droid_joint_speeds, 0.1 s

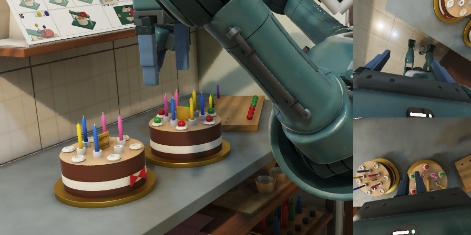R joints 128 41 -108 97 102 -84 59, 516 -196 204, 35 -3 -94, -10 -99 -1, 17. L joints 155 43 -112 110 141 -100 62, 307 173 287, 0 0 -100, 0 -100 0, 110. Torso joints 280. Base. Camera -16 891 427, 39 -88 -27, -92 -38 -6

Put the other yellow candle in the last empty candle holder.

[0.03, 0.54, -0.15, -0.04, 0.00, -0.13, -0.40, 0.85, 0.00, -0.02, 0.01, -0.03, 0.01, -0.02, 0.00, 0.00, -0.008, 0.000, 0.000, 0.00]
